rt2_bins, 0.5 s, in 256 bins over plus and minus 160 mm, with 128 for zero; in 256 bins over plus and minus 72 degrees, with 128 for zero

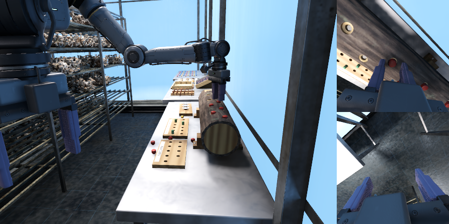R 547 -304 232, 0 0 -100, 0 -100 0, 94. L 568 475 168, 0 1 -100, 80 -60 0, 34. Base. Camera 860 -460 381, -49 83 -28, 86 50 -4

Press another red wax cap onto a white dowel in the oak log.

0 128 128 128 128 128 128 0 102 65 135 135 124 119 163 128 128 128
